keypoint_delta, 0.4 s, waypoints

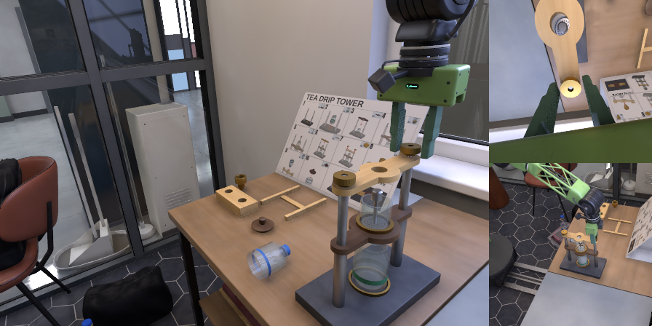R 262 193 474, 0 100 0, -62 0 79, 39. Base. Camera 445, -3 37 93, 100 8 0

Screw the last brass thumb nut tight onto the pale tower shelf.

R500500500521500532479500468
